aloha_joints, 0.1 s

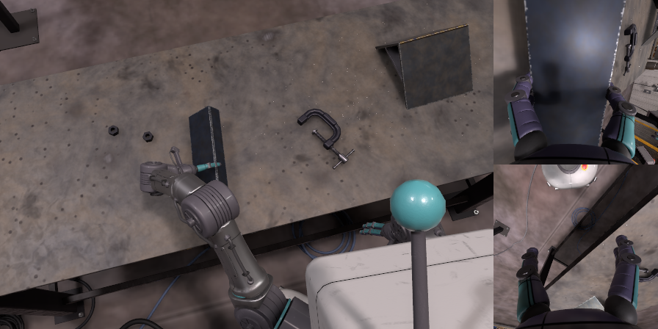R joints 152 -2 54 86 -21 -76 -34, 275 25 167, 0 0 -100, 0 100 0, 83, tips 0 -50 96, 8 49 97, -8 49 97. L joints 149 38 -67 89 63 -75 26, 245 473 56, 63 -34 -70, 44 -59 68, 74, tips 0 38 98, 8 -47 96, -8 -47 96. Torso joints 193. Camera -14 187 1051, 30 19 -93, 51 -86 -1
[2.604, 0.671, -1.178, 1.551, 1.102, -1.314, 0.451, 0.89, 0.000, 0.038, 0.098, 0.008, -0.047, 0.096, -0.008, -0.047, 0.096, 2.661, -0.043, 0.937, 1.504, -0.371, -1.323, -0.589, 1.00, 0.000, -0.050, 0.096, 0.008, 0.049, 0.097, -0.008, 0.049, 0.097, 0.193]

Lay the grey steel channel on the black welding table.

[2.566, 0.535, -1.166, 1.660, 1.113, -1.183, 0.422, 0.71, 0.000, -0.005, 0.087, 0.008, -0.009, 0.096, -0.008, -0.009, 0.097, 2.663, -0.042, 0.938, 1.506, -0.370, -1.323, -0.589, 1.00, 0.000, -0.050, 0.096, 0.008, 0.049, 0.097, -0.008, 0.049, 0.097, 0.193]
